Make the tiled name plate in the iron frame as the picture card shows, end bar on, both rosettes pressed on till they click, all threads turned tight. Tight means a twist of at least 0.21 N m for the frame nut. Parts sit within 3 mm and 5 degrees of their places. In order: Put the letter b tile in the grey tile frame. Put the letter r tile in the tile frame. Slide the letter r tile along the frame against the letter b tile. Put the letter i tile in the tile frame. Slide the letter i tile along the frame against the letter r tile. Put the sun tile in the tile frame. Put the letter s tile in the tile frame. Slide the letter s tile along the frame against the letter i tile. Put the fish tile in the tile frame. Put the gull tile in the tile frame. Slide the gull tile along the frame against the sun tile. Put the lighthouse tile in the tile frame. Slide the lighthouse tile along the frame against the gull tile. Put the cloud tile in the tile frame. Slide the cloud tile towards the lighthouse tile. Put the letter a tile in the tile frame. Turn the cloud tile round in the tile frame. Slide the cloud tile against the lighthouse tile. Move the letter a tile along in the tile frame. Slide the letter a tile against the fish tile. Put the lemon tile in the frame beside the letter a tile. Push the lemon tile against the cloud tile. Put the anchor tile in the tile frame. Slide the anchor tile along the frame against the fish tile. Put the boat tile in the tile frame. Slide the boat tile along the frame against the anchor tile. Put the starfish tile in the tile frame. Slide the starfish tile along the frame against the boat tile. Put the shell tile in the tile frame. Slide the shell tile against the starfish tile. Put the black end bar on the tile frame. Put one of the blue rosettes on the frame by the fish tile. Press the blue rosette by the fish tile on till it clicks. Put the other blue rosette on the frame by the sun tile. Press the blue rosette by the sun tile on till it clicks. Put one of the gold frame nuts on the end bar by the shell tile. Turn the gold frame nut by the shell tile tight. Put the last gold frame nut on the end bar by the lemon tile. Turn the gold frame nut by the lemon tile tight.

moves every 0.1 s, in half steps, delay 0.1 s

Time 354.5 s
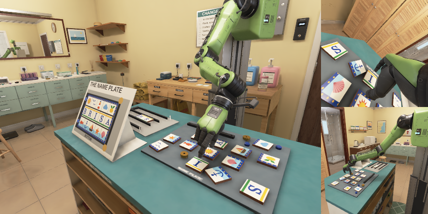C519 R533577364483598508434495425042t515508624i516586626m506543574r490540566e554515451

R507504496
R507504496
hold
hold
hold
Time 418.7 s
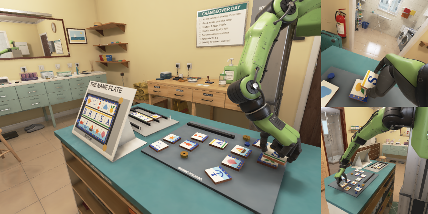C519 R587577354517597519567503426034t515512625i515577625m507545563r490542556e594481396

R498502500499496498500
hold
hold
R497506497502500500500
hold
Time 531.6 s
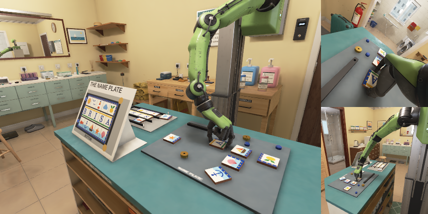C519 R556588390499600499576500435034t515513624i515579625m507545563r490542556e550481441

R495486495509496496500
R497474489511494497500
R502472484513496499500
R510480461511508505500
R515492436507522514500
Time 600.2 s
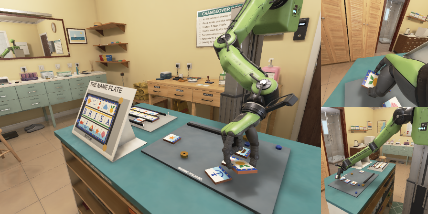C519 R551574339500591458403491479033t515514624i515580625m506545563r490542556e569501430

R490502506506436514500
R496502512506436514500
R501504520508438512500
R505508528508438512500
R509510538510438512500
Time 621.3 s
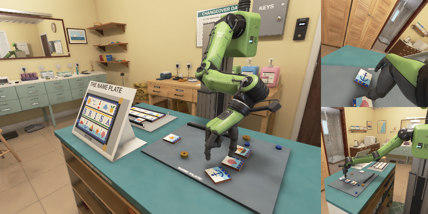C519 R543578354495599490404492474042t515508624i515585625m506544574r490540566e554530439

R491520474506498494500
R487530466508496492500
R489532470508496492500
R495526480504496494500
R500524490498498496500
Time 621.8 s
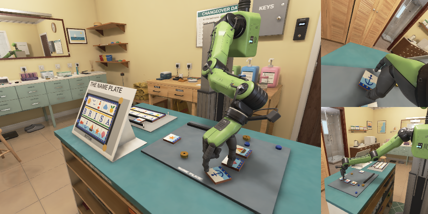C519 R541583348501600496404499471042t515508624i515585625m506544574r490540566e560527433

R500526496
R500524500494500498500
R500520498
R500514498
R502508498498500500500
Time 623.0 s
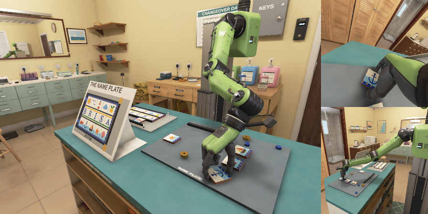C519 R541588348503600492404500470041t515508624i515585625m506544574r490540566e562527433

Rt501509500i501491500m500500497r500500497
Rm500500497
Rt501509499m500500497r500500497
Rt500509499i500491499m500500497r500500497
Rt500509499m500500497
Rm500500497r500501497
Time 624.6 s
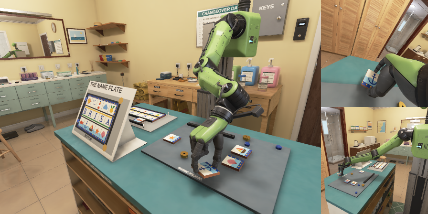C519 R527577341492597475412481456033t515514624i515579625m506545563r490543556e549525438

R465474479475446521500
R482480491479442519500
R496490502485440517500
R508498512490438512500
R519504525494438510500
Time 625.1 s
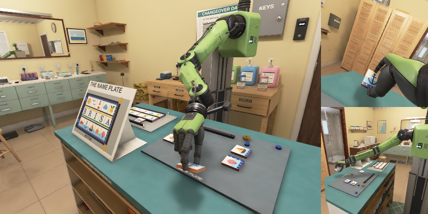C519 R519570336494588453447457427033t515514624i515579625m506545563r490543556e533519448

R527508539500436508500
R534512551504434508500
R538514561506434506500
R540514571510434502500
R541512581512434500500
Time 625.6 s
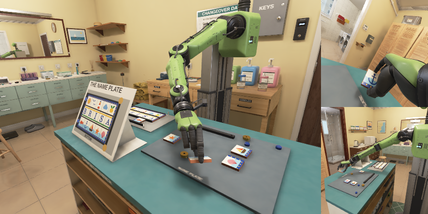C519 R526572346514588455499455411033t515514624i515579625m506545563r490543556e523509454

R539510591516434497500
R534510601518434495500
R524508611520436493500
R512508622522438493500
R496508628524444491500
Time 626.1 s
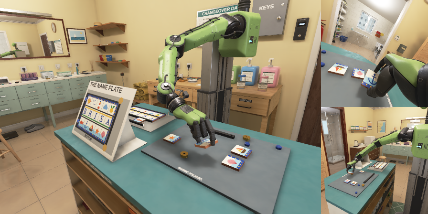C519 R536574372535592482548465420033t515514624i515579625m506545563r490543556e518499456

R481508633524450491500
R458508630522460493500
R440508624520470495500
R422510615514480500500
R406512605508488506500
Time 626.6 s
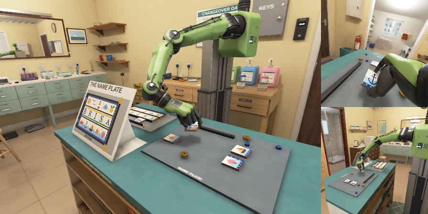C519 R530575406542590514575474439033t515514624i515579625m506545563r490543556e515493458

R393512594504496514500
R385512584501502520500
R383510576497506524500
R384506570495508526500
R404502557495506522500
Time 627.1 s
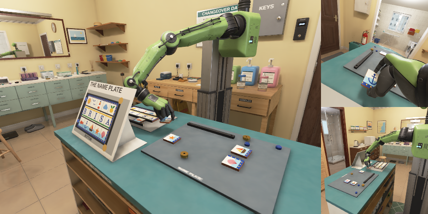C519 R503576430531593518579485441033t515514624i515579625m506545563r490543556e512495467

R431502540497504518500
R463504521498502510500
R484504507
R494504500
hold
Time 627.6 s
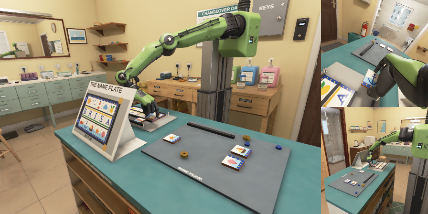C519 R488576440520597514579493439033t515514624i515579625m506545563r490543556e511496472

hold
hold
R498508498500500502500
R500526498502504506500
R502542496502506510500
R502546498500506510500
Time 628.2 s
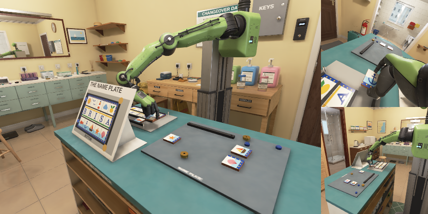C519 R488579440517597515578496437033t515514624i515579625m506545563r490543556e511496472

R500540498496504510500
R498536500494502508500
R498532498494500508500
R498526498494500506500
R498518498
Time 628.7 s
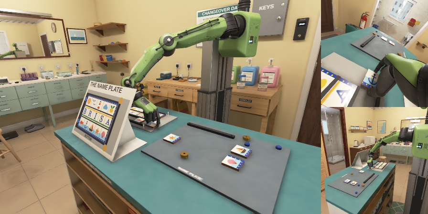C519 R488587440510599512577500436033t515514624i515579625m506545563r490543556e510497474

hold
hold
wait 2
Rt501507499i500493499
Rt500502500i500498500
Rt500499500i500501500
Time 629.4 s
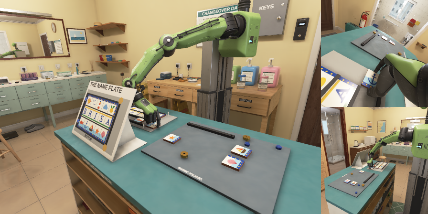C519 R488588440509599510577500436033t515513624i515579625m506545563r490543556e510497474

Rt500498500i500502500
Rt500497500i500503500
Rt500496500i500504500
Ri500504500m500499505r500498504
Ri500503500m500498507r500497506
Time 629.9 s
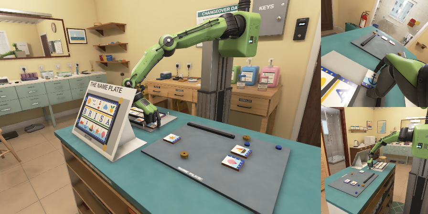C519 R488588440509599510577500436039t514510624i515583625m506545563r490543556e510497474

Rm500498508r500498508
Rm500500506
R498504498m500501504r500500504
R496492498500498496500
R494478498502496492500
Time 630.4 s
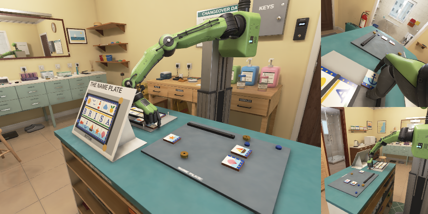C519 R488588440509599510577500436042t515508624i515585625m506543573r490541564e510497474

R494470498504496490500m500500501r500500501
R496472498504498490500
R496484498502498494500
hold
hold
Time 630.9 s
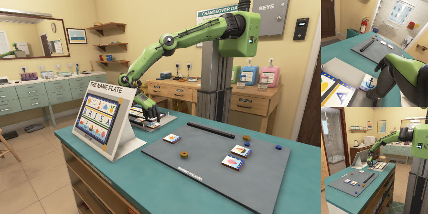C519 R488581439516598512578495437042t515508624i515585625m506544574r490540566e511496473

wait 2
R498504498
hold
R498496498e500490498
R496484498e500476498
R496468500e500464498
R498456500e500456496
R498446500e500450494
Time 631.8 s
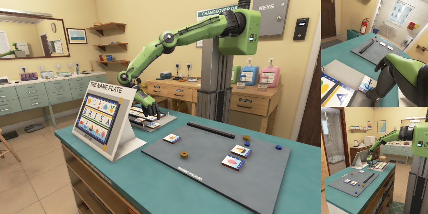C519 R488577439516598513578495438042t515508624i515585625m506544574r490540566e511492473

R498448498e500450496
R498454498e500452496
R500456500e500452498
R500458500e500452498
R500456500e500452498
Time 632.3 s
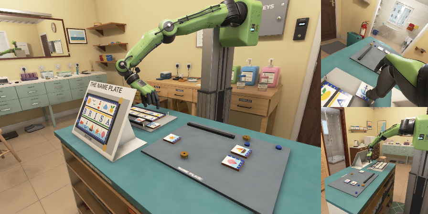C519 R488563439517598513578495438042t515508624i515585625m506544574r490540566e511479472

R500456500e500452498
R498460500e500452498
R498470500e500454500
R498484500e500472500
hold
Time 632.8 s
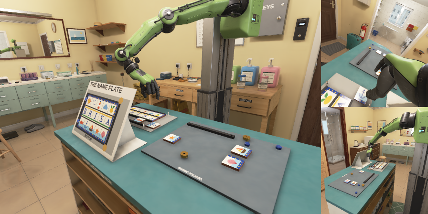C519 R488552440516598513578495438042t515508624i515585625m506544574r490540566e511467473

hold
R496506496
hold
hold
R496516494502506504500
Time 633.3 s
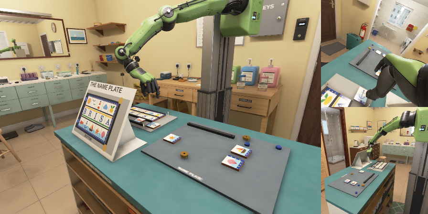C519 R488551439516598513578495438042t515508624i515585625m506544574r490540566e511466473

R496530488504512508500
R491550482507524516500
R487566476509534522500
R483572475509540526500
R481570475507544528500
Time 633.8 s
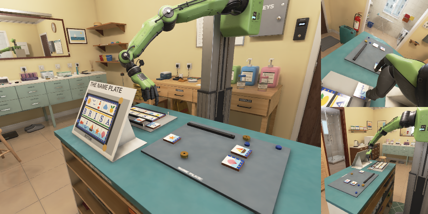C519 R487559437508598515567506426042t515508624i515585625m506544574r490540566e510466473

R481566477505546528500
R483562479503546528500
R483554481501544526500
R485546480499544526500
R485538478497544528500
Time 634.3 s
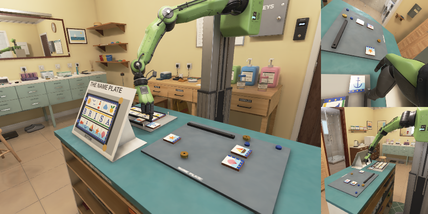C519 R483574432492598520530521407042t515508624i515585625m506544574r490540566e510467474

R485530478495544528500
R487522480491544526500
R494516486489544526500
R502514500489544524500
R511512516489546520500
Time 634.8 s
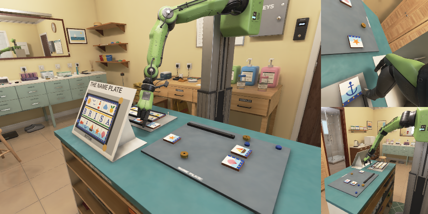C519 R480579428478595520486518403042t515508624i515585625m506544574r490540566e510467474

R521512531487548518500
R529510541485548517500
R534504547484546515500
R532496547484540515500
R523494537488530512500
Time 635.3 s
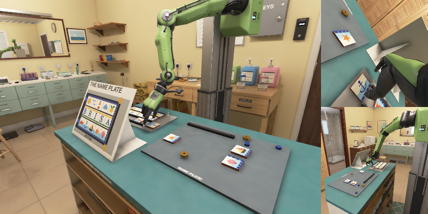C519 R486580436472594519446501416042t515508624i515585625m506544574r490540566e510469480

R515498526492520508500
R507502516
R502506510500502502500
R500506504500500502500
hold
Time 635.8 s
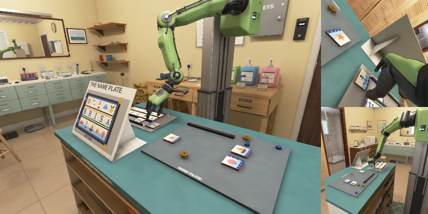C519 R490578442469593519433492426042t515508624i515585625m506544574r490540566e510470482

hold
R500506504
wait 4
R498506506500500500500
R498508508
hold
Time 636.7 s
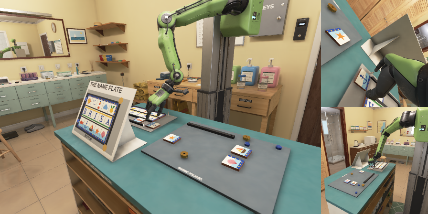C519 R489578442468593519433492426042t515508624i515585625m506544574r490540566e510470483

R500506504
hold
hold
R498516496500498492500
R496526490500494486500
R494532488497494482500
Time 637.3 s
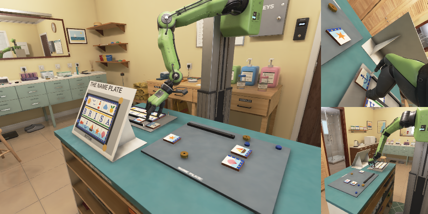C519 R489580442471594518434494425042t515508624i515585625m506544574r490540566e510471483

R494532490497494484500
R496532494500496490500
R500530496
R502526498
R502520500502500502500
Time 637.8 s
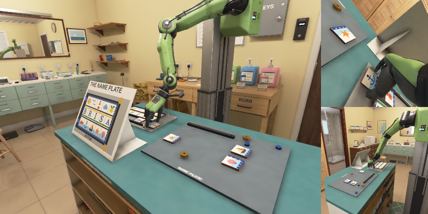C519 R488588440480596517436500423042t515508624i515585625m506544574r490540566e512477486

R500514500
hold
Rt501500500i501501500
hold
hold
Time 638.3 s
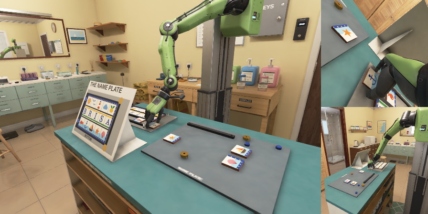C519 R489589440478596518436500423041t514508624i514586625m506544574r490540566e513480487

Rt501509500i501491500
Rt501503500i501497500
Rt501507500i501492500m500500498r500500498
R498510500t501510500i501490500m500500497r500500497
Rm500500497
Rt502509500i502490500m500500497r500500497
Rt502508500i502491500m500500497r500500497
hold
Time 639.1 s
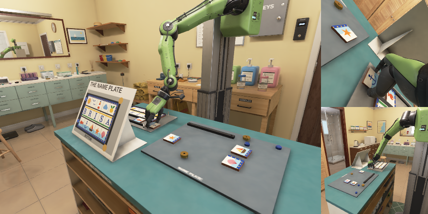C519 R489588440478596518436500423034t514513624i514581625m506544570r490541562e513480487

Rt501509499i501491499m500500497r500500497
hold
Rt502509499i501490499m500500497r500501497
hold
Rm500500497r500501498
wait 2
R498498500500500500500m500501499r500501499
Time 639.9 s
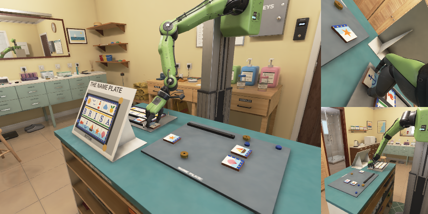C519 R489588440478596518436500423033t514514624i514580625m507544564r490542557e513480487

R498484500
R498470498
R500464496500496500500
R495474480504484500500
R487490460508472500500
